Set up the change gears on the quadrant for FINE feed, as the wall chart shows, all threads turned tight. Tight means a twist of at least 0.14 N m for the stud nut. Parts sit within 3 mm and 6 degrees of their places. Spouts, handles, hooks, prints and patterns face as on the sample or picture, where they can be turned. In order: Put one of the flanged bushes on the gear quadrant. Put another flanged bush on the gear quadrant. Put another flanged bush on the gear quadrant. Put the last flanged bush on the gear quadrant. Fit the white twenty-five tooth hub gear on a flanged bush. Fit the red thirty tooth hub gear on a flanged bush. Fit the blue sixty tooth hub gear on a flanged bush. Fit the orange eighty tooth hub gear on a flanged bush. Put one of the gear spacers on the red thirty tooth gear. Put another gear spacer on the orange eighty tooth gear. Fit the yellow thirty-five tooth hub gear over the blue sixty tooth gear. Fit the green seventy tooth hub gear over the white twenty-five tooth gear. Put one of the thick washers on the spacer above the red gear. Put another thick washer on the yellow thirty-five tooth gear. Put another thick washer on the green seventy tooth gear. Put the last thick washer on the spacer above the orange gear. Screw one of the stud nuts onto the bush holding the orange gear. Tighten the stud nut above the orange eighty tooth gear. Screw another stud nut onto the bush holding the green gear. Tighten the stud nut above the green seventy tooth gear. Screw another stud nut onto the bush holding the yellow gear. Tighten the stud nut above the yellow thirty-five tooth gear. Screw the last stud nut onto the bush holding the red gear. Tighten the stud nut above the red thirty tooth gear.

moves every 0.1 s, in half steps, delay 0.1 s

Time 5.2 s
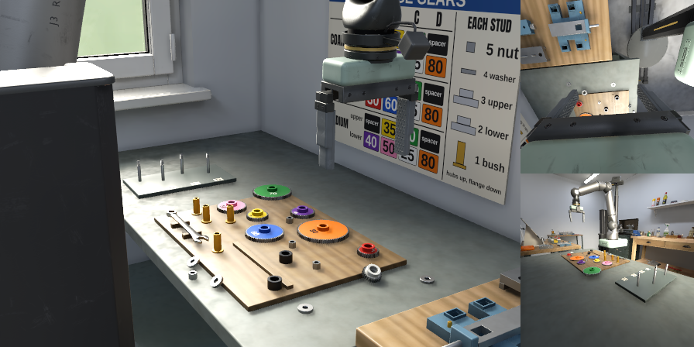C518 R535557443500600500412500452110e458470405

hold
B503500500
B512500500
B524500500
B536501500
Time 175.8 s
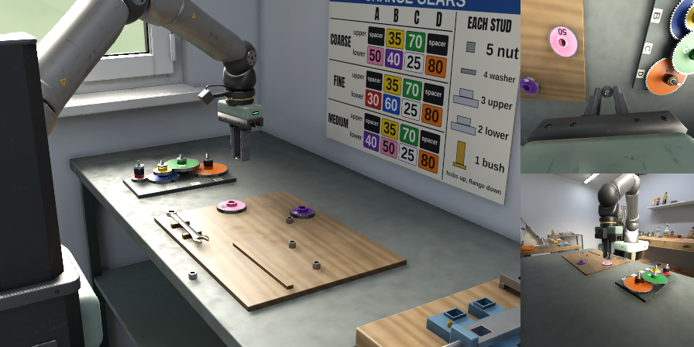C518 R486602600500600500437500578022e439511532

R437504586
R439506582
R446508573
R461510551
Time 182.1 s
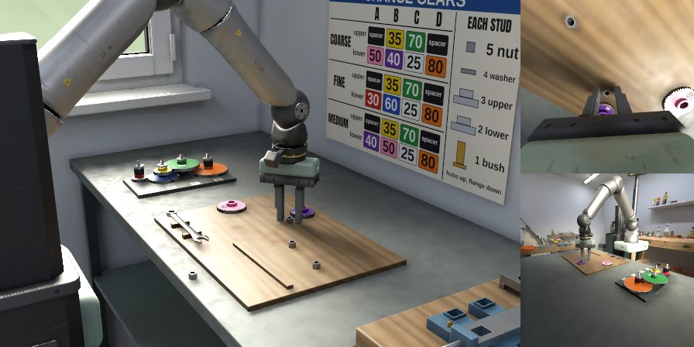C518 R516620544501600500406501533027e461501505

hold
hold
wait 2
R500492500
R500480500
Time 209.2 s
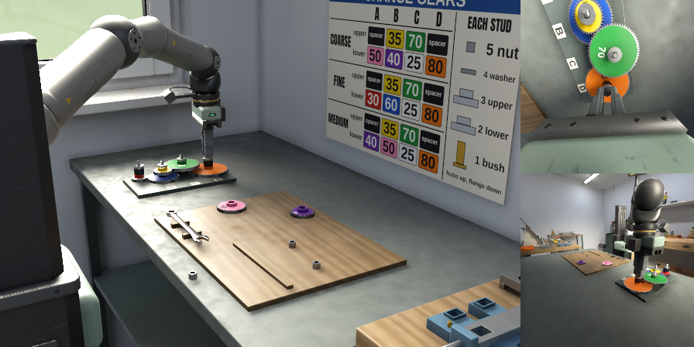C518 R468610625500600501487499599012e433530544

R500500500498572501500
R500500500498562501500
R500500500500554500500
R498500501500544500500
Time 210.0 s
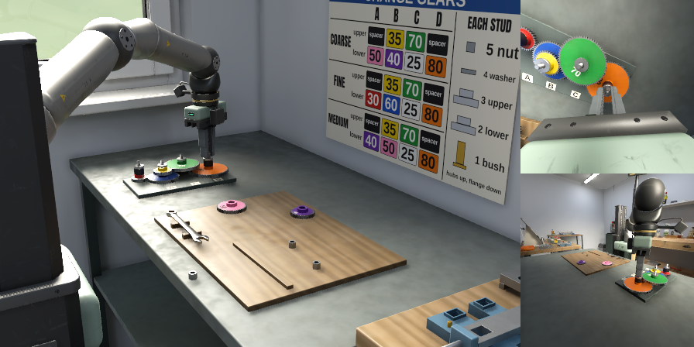C518 R468610625500600500559500581013e430531545

hold
hold
R500500500500502500510
R500500500500502500509
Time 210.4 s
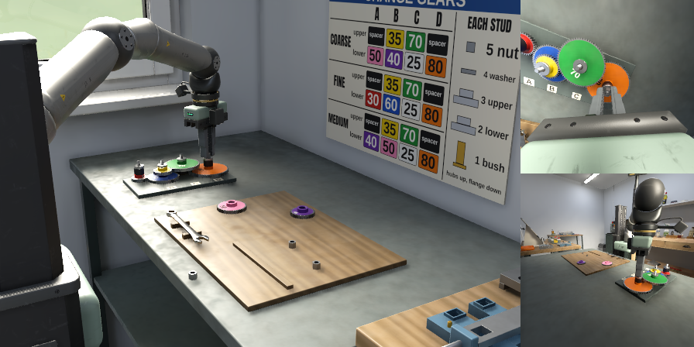C518 R468610625500600500560500580021e430531545

hold
hold
R500492500
R500478500
R506466489500498500505
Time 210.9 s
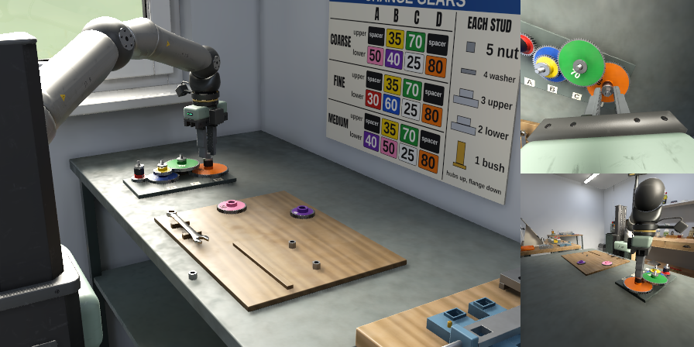C518 R468608625500600500561500580022e430530545

R515464470500494500500
R524470444500486500500
R533482420500478500500
R541492407500474500500
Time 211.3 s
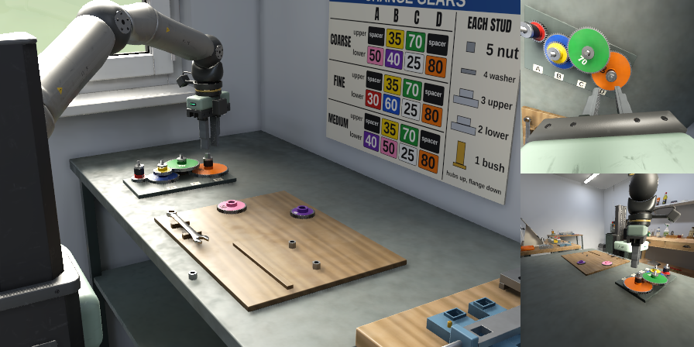C518 R472601616500600500554500584027e430516538

R542498404500472500500
R542498404498470501500
R543498403498470501500
R543500403500470500500
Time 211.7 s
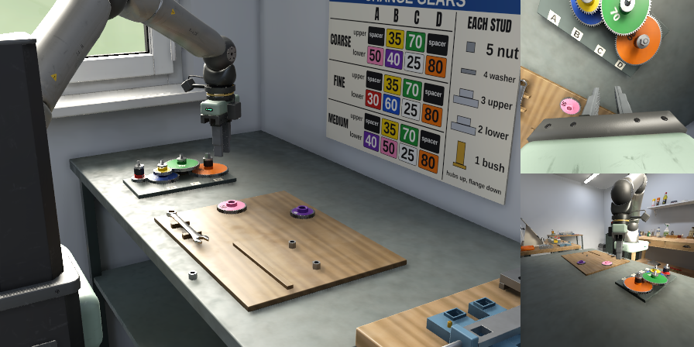C518 R481601595500600500534500594027e434502527

R541500402500470500500e527456445
R542500404498470501500e528462444
R542500404498470501500
R540500405500470500500
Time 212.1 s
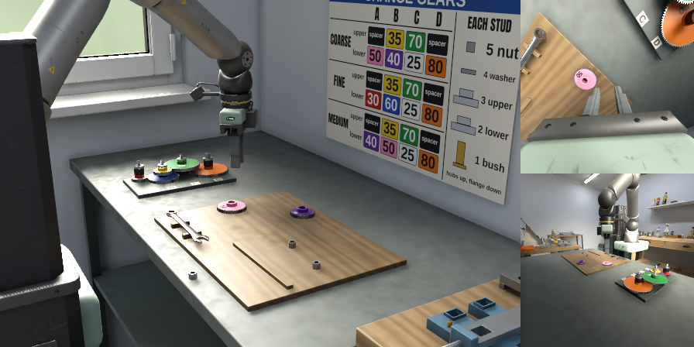C518 R490601573500600500511500599027e439494515

R542500404500470500500
R543500403500468500500
R542500404500470500500
R541500402498470501500
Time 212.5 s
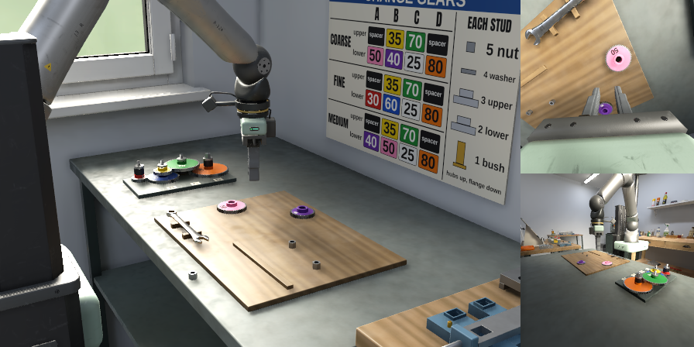C518 R500601551500600501488499599027e444488503

R542504404498470501500
R542510406500470500500
R542518404500470500500
R538528412500470500500
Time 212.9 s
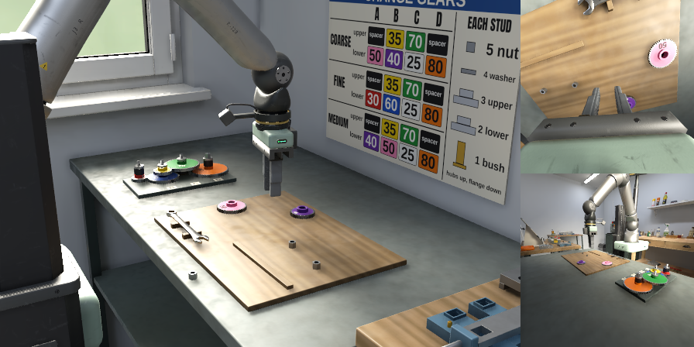C518 R509602530500600500465500594027e450486493

R533540425500472500500
R523544447499478498500e536516478
R512540473499486498500
R505524491500494500500
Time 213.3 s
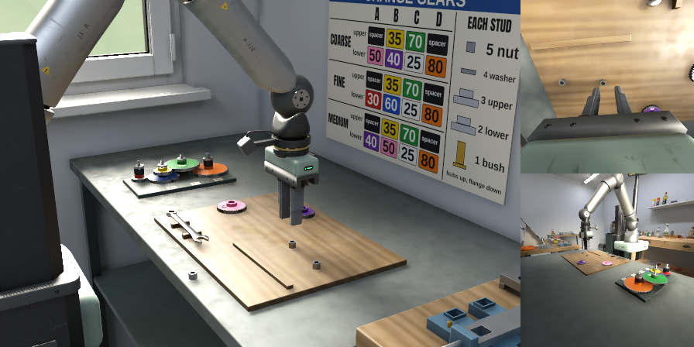C518 R515611516500600500448500586027e457489488

R500510500
R500502500
hold
hold
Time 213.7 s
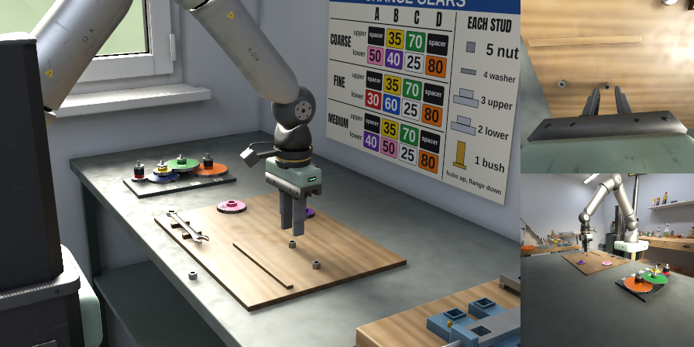C518 R515613515500600500447500585027e458490488

R500512500
R500524500
R500528500500498500500
R500524500
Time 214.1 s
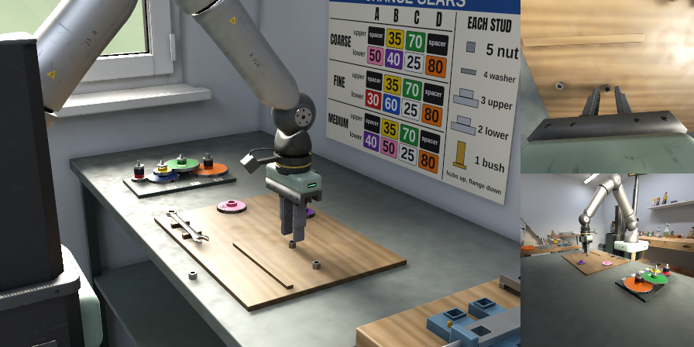C518 R516618515500600500446500584027e460492490

R500518500
R500510500
hold
hold
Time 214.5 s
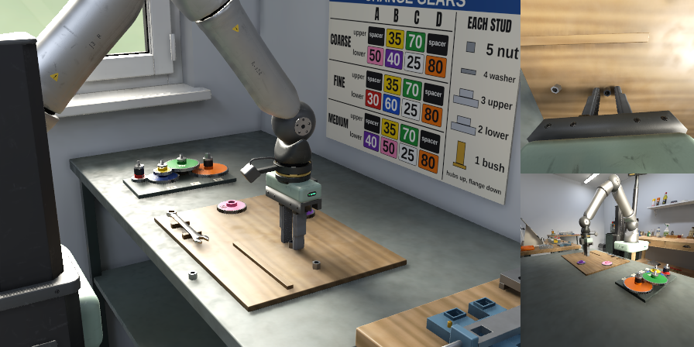C518 R516620515500600500446500584027e462493490

R500500500500500500473
hold
hold
hold
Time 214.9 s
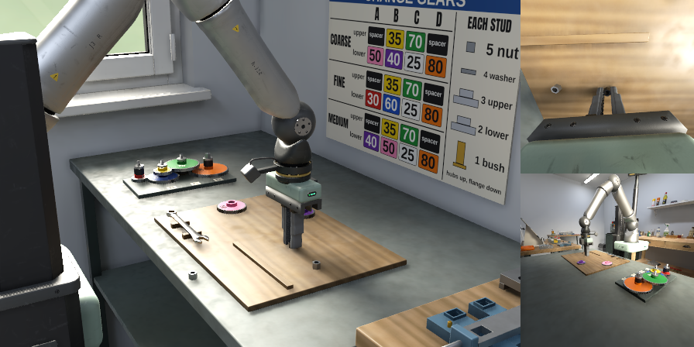C518 R516620515500600500446500584012e462493490

R500492500
R498478501
R494460507500496500500
R489442520500488500500
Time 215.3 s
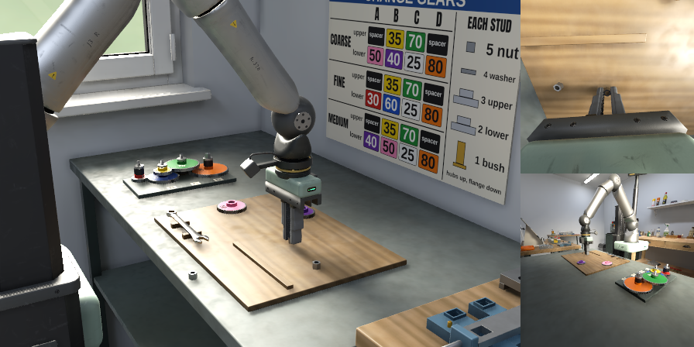C518 R515615516500600500445500584012e459491489

R478436540500480500500
R465444561498472501500
R456462575498466501500
R451478584500462500500
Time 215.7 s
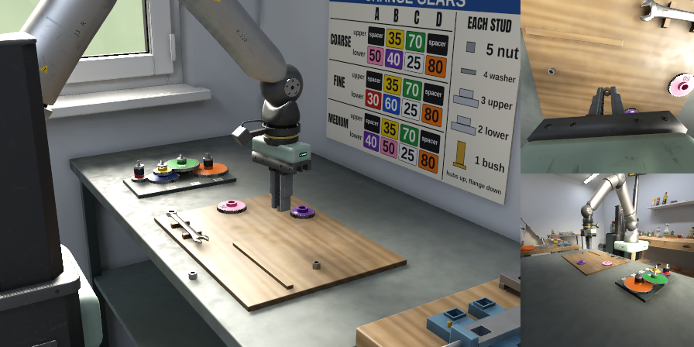C518 R508603528500600500429500571012e451486490

R450488587500462500500
R450496587500462500500
R450500587500462500500
R449500585502462499500
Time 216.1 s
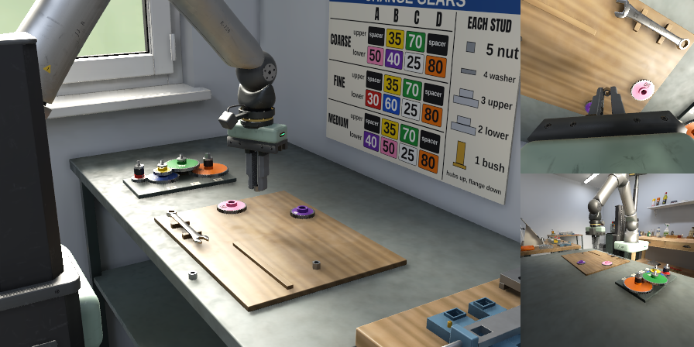C518 R497602547500600499412500547012e447487497

R450500587502462499500e497514528
R448502587501462502500
R450500587501462502500
R449500585500462500500
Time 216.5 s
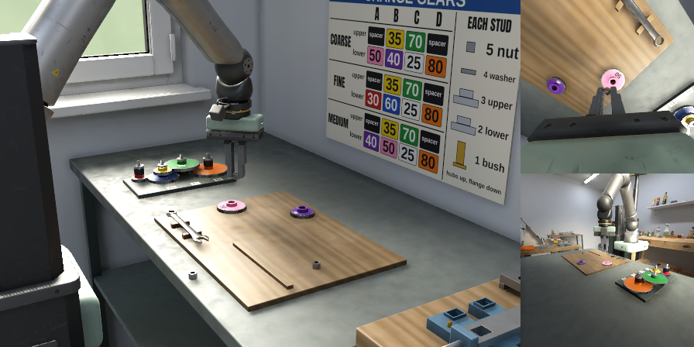C518 R485602566500600500402500519012e446490504

R449500585500462500500
R450500587502462499500
R450500587502462499500
R448500587500462500500
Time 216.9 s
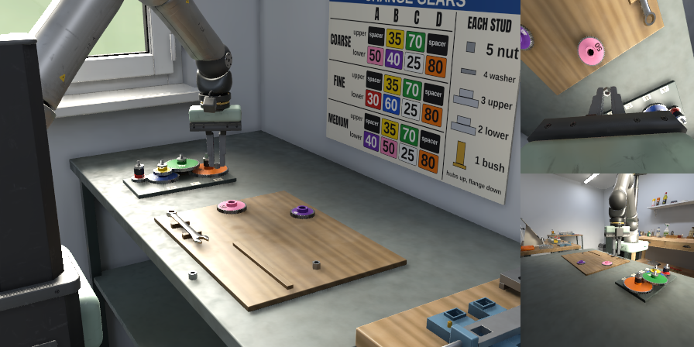C518 R474602586500600500401500489012e444496514

R448502587500462500500
R450502587500462500500
R450502587502462499500
R450502587502462499500
